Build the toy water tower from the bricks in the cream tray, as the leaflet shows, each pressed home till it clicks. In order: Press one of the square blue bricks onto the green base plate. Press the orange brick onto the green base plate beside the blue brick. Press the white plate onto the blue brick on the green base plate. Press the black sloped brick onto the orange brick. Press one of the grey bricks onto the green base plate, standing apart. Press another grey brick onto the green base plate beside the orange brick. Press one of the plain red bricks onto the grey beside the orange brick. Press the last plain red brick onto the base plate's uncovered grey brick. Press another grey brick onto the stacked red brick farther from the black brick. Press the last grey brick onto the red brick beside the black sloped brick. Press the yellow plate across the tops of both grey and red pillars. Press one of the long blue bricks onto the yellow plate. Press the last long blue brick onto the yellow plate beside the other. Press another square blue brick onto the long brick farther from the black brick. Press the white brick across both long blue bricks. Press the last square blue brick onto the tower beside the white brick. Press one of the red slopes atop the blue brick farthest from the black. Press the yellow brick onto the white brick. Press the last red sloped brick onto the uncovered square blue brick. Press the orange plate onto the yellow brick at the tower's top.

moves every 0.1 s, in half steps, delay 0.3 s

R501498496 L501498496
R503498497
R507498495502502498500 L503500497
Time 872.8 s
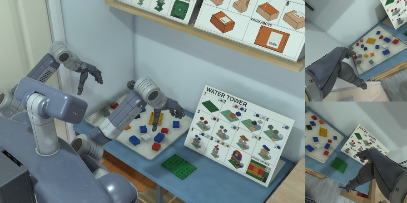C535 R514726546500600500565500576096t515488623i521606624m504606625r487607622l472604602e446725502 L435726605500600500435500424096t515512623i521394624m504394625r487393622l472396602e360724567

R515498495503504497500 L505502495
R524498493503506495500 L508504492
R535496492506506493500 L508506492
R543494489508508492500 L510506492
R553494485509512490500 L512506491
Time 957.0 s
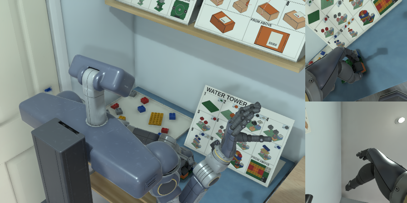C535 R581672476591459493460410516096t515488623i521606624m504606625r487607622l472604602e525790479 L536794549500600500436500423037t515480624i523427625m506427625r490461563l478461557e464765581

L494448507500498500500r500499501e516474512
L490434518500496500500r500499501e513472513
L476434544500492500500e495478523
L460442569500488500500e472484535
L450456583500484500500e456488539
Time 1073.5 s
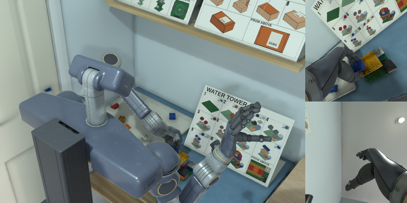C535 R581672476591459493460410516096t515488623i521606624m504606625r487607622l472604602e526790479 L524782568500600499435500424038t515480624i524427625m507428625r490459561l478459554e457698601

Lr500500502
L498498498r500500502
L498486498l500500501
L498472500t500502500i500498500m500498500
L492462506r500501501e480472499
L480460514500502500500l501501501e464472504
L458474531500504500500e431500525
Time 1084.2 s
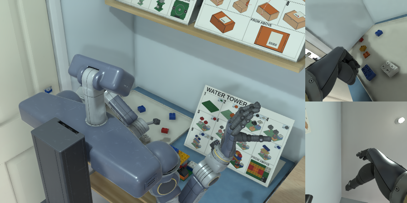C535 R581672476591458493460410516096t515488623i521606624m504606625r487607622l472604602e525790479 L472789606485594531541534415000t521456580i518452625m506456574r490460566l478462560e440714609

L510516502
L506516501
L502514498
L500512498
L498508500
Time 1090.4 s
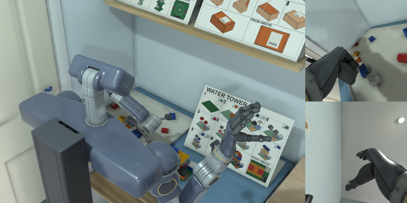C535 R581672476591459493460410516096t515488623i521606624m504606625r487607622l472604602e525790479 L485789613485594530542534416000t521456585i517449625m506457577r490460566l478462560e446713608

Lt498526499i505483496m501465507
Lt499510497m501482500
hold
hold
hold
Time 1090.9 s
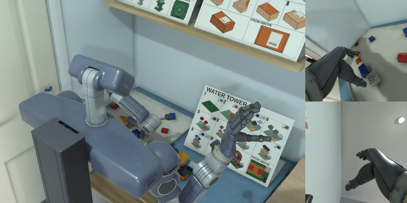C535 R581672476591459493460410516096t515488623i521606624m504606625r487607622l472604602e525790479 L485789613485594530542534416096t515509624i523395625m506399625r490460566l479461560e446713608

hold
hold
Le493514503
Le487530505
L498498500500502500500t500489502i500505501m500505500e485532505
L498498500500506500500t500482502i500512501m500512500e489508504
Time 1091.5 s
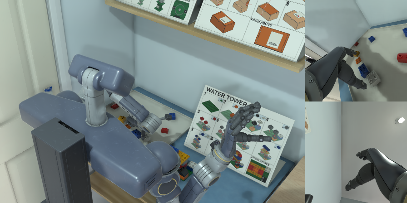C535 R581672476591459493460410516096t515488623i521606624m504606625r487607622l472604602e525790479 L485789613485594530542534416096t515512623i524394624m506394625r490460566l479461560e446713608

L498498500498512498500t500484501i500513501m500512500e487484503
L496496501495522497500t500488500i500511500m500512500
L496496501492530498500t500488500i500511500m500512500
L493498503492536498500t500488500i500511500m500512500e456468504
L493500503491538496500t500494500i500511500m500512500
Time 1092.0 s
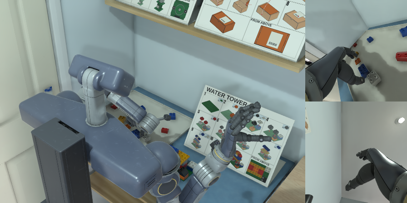C535 R581672476591459493460410516096t515488623i521606624m504606625r487607622l472604602e525790480 L485788613488595530536532413073t515495624i524407626m506406625r490460566l479461560e442717609

L493502503490538498500t500497500i500505500m500505500e434480503
L495502503490538500500t500498500i500505500m500505500
L495502503490538500500t500496499m500502499r500500499
L495502503490540500500t501484497i499509499m500509498r500500497l500500498e439464490
L497502503492540500500t501496499i499504499m500503499r500500499l500500499
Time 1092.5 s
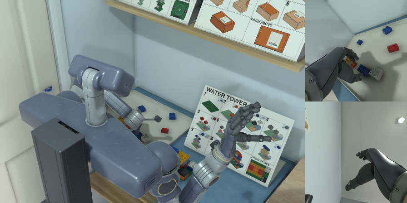C535 R581672476591458493460410516096t515488623i521606624m504606625r487607622l472604602e525790479 L484789614498597524504524403046t515483624i524422626m506422625r490460566l479461560e428710610

L498502502492538500500t500504501i500499500m500500501r500500501l500500501e433486487
L498502502489538502500l500500501e430498484
L498500502491538504500m500498501e432504483
L498500502491538504500e443500481
L500500500491538504500e449498482
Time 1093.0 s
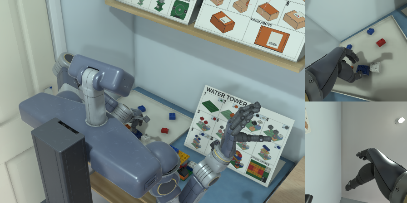C535 R581672476591458493460410516096t515488623i521606624m504606625r487607622l472604602e525790479 L483790614505599514467515407037t515478624i523427625m506426625r490460566l478461559e411703607

L500500500493538505500e456500484
L500500500493538505500e469500485
L500500500493532505500e480494489
L500498500497518503500
L500498498500506500500
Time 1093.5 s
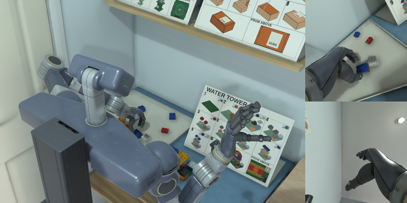C535 R581672476591458493460410516096t515488623i521606624m504606625r487607622l472604602e525790479 L483790615503600504435505424041t515481624i524425625m506425625r490460566l478461560e397703602

hold
L498500498
hold
hold
L498500498500502500500
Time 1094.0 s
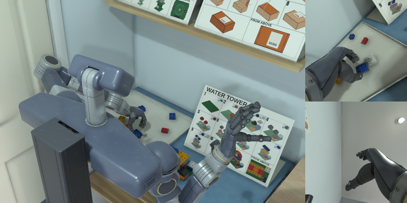C535 R581672476591458493460410516096t515488623i521606624m504606625r487607622l472604602e525790479 L483790615502600502426502432041t515481624i524425625m506425625r490460566l478461560e394702601

L500504500500508502500e502504500
L500512502497514505500e500508502
L500518498497512503500
L500520498
L498520498
L498518498t500495500i500504500m500504500
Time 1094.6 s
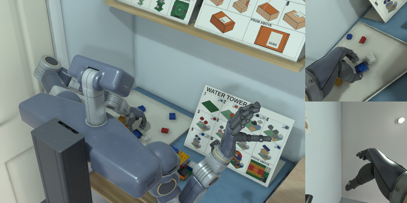C535 R581672476591458493460410516096t515488623i521606624m504606625r487607622l472604602e525790480 L483792615500600500422500437041t515481624i524425625m506425625r490460566l478461560e394703601

L498512498t500494500i500505500m500505500
L500508500t500494500i500505500m500505500
Lt500495500i500505500m500505500
Lt500496500i500505500m500505500
Lt500499500i500501500m500501500
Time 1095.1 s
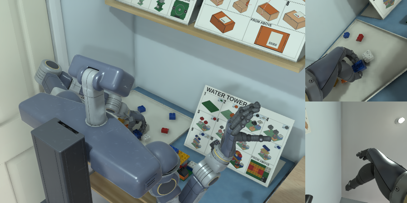C535 R581671476591458493460410516096t515488623i521606624m504606625r487607622l472604602e526790480 L483797615500600500421500438032t515476624i524429625m506429625r490460566l478461560e393708602

Lt501485496i499507498m500506497r500500498l501500499
Lt503471490i498513496m499512495r500500497l501500497
Lt504462484i498518494m499517493r500500497
Lt504464485m499517493r500500497l501500497
Lt504464484i498520493m500519492r500500497
Lr500500497l500500498
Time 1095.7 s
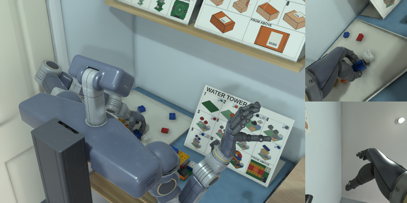C535 R581672476591458493460410516096t515488623i521606624m504606625r487607622l472604602e525790480 L483798615500600500421500438026t515474624i524432625m506432625r490460564l479461558e393709602

Lr500500497l500500498e496514499
Le482528496
L498498498r500499497l500499498e483536494
L498488498e487514495
L498472498e495484497
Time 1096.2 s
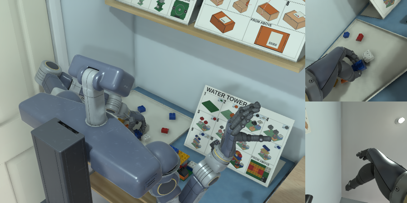C535 R581672476591458493460410516096t515488623i521606624m504606625r487607622l472604602e525790479 L483798615500600500421500438025t515473624i525433625m507432625r490460560l479461554e393710602

Re500500500 L503450495t505464484r499499499l500499499
L509430490
L522420474500496500500
L536420457500494500500r500498499l500499499e525474508
L548428443500494500500e541504520
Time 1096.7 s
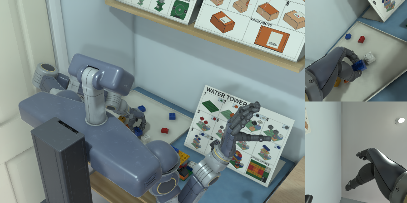C535 R581671476591458493460410516096t515488623i521606624m504606625r487607622l472604602e524790479 L484792615500600500421500438025t515473624i525433625m507432625r490459557l479459552e390710600

L555438437500494500500e557518529
L561448432500494500500e578520534
L564456428500492500500e595518534
L564462426500492500500e611502525
L566468425500494502500e620484515
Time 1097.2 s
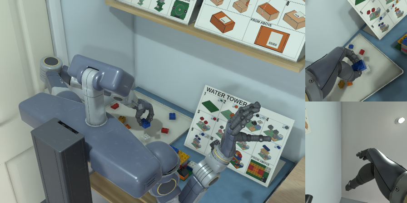C535 R581671476591458493460410516096t515488623i521606624m504606625r487607622l472604602e525790479 L494771603500600500424500434025t515473624i525433625m507432625r490457556l478458551e398705603

L567474423500494500500e622478503
L567480421500492500500e625480492
L569488421500492500500e628488480
L569496421500494500500e622496470
L564510426500494500500t506464484e611504464
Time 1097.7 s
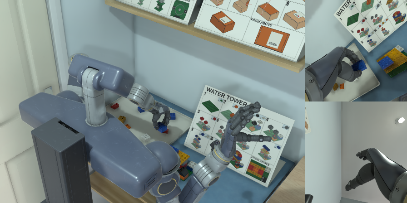C535 R581672476591459493460410516096t515488623i521606624m504606625r487607622l472604602e525790479 L513762583500600500429500429025t515473624i525433625m507432625r490457556l478458551e429704609

L556524435500494500500e594514464
L537540455e566522472
L517552477e534528487
L504552493500500498500e513530499
L498548500e506524499
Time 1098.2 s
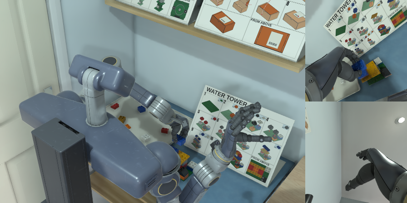C535 R581672476591459493460410516096t515488623i521606624m504606625r487607622l472604602e525790479 L531763563499600500434499425025t516473624i525433625m507432625r490457556l478458551e461703600

L496538499
L497526497
L498516500
L498508500
hold
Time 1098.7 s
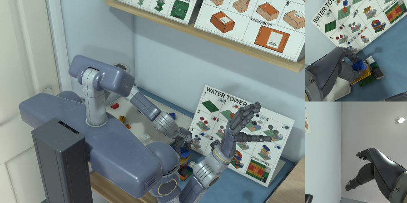C535 R581672476591459493460410516096t515488623i521606624m504606625r487607622l472604602e526790480 L534776560499600500435500424025t516473624i525433625m507432625r490457556l478458551e467710598

L498500500
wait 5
L496500499
L496500501
L496498501
hold
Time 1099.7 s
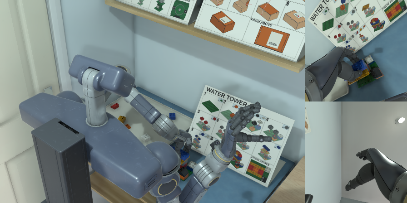C535 R581672476591459493460410516096t515488623i521606624m504606625r487607622l472604602e526790480 L534779560500600500434500425025t516473624i525433625m507432625r490457556l478458551e467712598

hold
L494500501
L491500504
L493500505500498500500
L496502501
L498506500
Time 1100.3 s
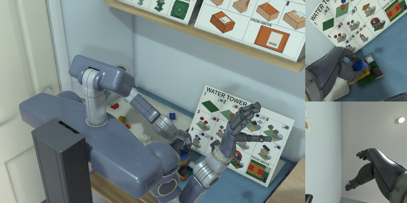C535 R581672476591459493460410516096t515488623i521606624m504606625r487607622l472604602e526790480 L533779560500600500434500425025t516473624i525433625m507432625r490457556l478458551e466712599

L498508500
hold
L496500501
L496500499
L497500497
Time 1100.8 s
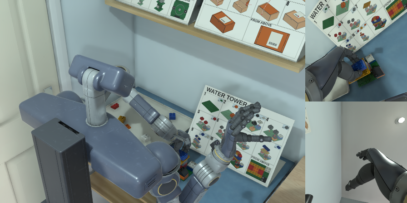C535 R581672476591459493460410516096t515488623i521606624m504606625r487607622l472604602e526790480 L532780561499600500435500424025t516473624i525433625m507432625r490457556l478458551e466713599

L499500496
L503500497
L502500500
L499502504
L498514502
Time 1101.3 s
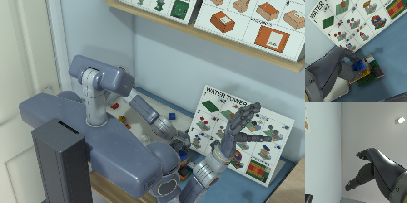C535 R581672476591459493460410516096t515488623i521606624m504606625r487607622l472604602e526790480 L532780560500600500435500424025t516473624i525433625m507432625r490457556l478458551e466713599

L496526499
L494524499e505506497
Lt503463484m498517493
hold
hold
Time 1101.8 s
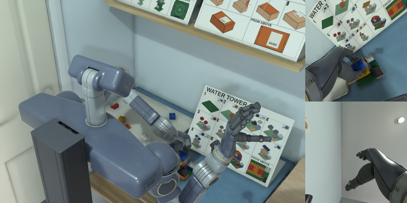C535 R581671476591458493460410516096t515488623i521606624m504606625r487607622l472604602e525790479 L533782561500600500435501424025t516473624i525433625m507433625r490457556l478458551e466714599

L494518501
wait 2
L494522501
hold
L494524501
L494522501
L494510501
L494500501t503471490i498514496m500513495
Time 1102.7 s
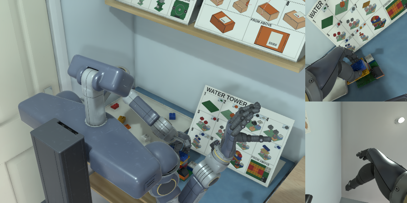C535 R581672476591458493460410516096t515488623i521606624m504606625r487607622l472604602e525790479 L533782561501600500435501424025t515473624i524433625m506433624r490457556l478458551e466713599

L494498501t501490498i499505499m500505499
L494500499t500501500i500499500m500499500
Lt500502500i500498500m499498500
Lt500502500i500497500m500497500
Lt500503500i500496500m500497500
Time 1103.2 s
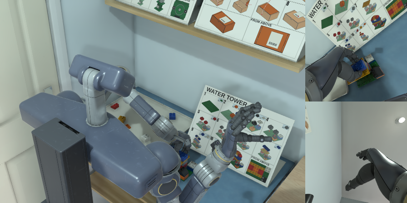C535 R582672476591459493460410516096t515488623i521606624m504606625r487607622l472604602e525790479 L533781561500600500435500424027t516475624i524433625m507433625r490457556l478458551e466713599

Lt500505500i500495500m500495500r500502504l501502502
Lt500503500i500498500m500497500r500501504l500501503
Lm500499500r500502507l501502505
Li499501500l500501503
Lr500500503l501502503
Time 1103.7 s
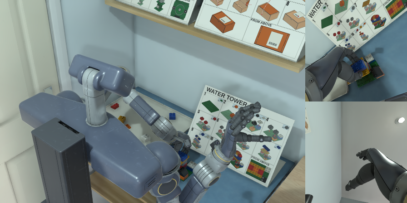C535 R581672476591459493460410516096t515488623i521606624m504606625r487607622l472604602e525790479 L532782561499600500435500424037t515479624i524427625m506427625r490458558l478459552e466713599

Lt500499500r500500502l501501503
Lr500500502
L498496500r500500502l500500502
L498484500
L498472502t500502500i500498500m500498500
L493462511500498500500e487476505
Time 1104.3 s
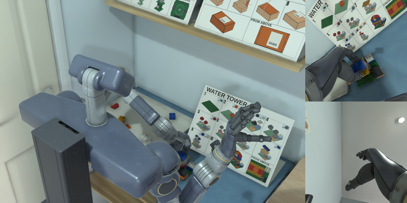C535 R581672476591459493460410516096t515488623i521606624m504606625r487607622l472604602e525790479 L532782561499600500435500424037t515479624i523427625m506427625r490460565l479461558e466713599

L486460526500494500500e475472511
L474464551500488500500e457478519
L464474578500484500500e437482527
L459484591500478500500
L458490593500472500500
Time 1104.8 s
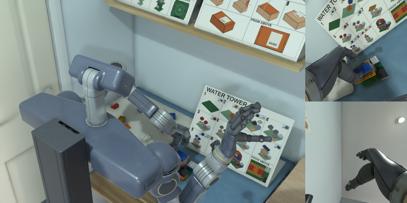C535 R581672476591459493460410516096t515488623i521606624m504606625r487607622l472604602e525790479 L531773565500600500438500422040t515481624i523425625m506425625r490459566l479461559e463709600

L458496593500472500500e436498518
L458500593500472500500e437494514
L458502593500470500500e442498511
L459504591500470500500e449504509
L458506593502470500500e455506506
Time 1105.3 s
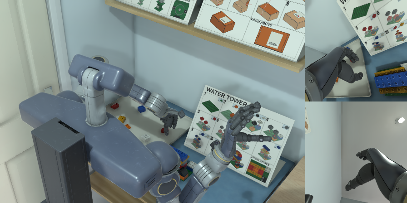C535 R581672476591459493460410516096t515488623i521606624m504606625r487607622l472604602e525790479 L520770590500600500458500409041t515481624i523425625m506425625r490459566l479461559e444706607

L458508593502470500500e462508504
L459510591500472500500e465508502
L459512589500472500500e471508502
L459514591502470500500e479510501
L459516591502470500500e481514502
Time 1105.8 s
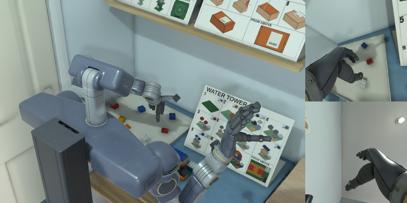C535 R581672476591458493460410516096t515488623i521606624m504606625r487607622l472604602e525790479 L508772617500600499485499401041t515481624i523425625m506425625r490459566l479461559e430707609

L459520589500472500500e487516501
L461522590502472498500e498514502
L462526588502470498500
L462528586502470500500
L466534576502472500500
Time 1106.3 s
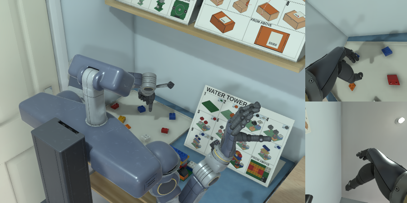C535 R581672476591458493460410516096t515488623i521606624m504606625r487607622l472604602e525790479 L497777642500600499513499401041t515481624i523425625m506425625r490459566l479461559e424710610

L471536563502472500500
L480534543500474500500e527522500
L488530524500480500500
L496520509502488500500
L498510502502492500500
